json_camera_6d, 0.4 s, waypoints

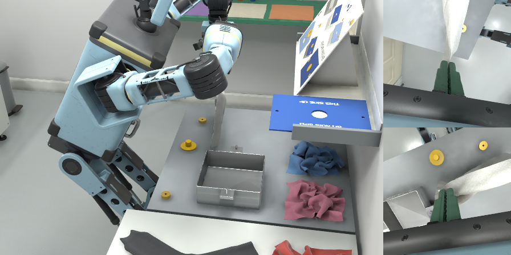R 73 -130 1713, -14 81 57, 30 -51 80, 2. L 95 -270 1872, 2 85 53, -99 -5 12, 2. Base. Camera 1041, -2 -84 -53
{"right": {"position": [0.073, -0.130, 1.713], "rotation": [-0.942, -0.290, 0.172, 0.304, -0.515, 0.801], "gripper": 0.002}, "left": {"position": [0.095, -0.270, 1.872], "rotation": [-0.128, 0.531, -0.837, -0.992, -0.053, 0.118], "gripper": 0.002}, "base": [0.000, 0.000, 0.000]}

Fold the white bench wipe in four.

{"right": {"position": [0.086, -0.109, 1.723], "rotation": [-0.942, -0.285, 0.175, 0.305, -0.517, 0.800], "gripper": 0.004}, "left": {"position": [0.111, -0.249, 1.883], "rotation": [-0.126, 0.532, -0.837, -0.992, -0.052, 0.116], "gripper": 0.000}, "base": [0.000, 0.000, 0.000]}
